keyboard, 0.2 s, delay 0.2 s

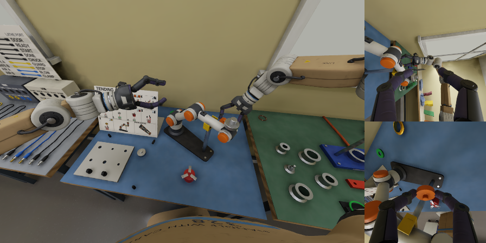R 216 449 424, -42 91 4, 68 35 -64, 35, tips 0 -25 146, 0 26 147. L -71 244 367, 92 5 38, 7 -100 -6, 53, tips 0 36 146, 0 -34 146. Base. Head -9 47. Camera 663, 0 73 68, 100 0 0

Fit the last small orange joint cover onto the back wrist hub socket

R> a15 r38 w16 i5 q5 j4 x15 L> d3 r14 w5 k8 e2 l1 z2
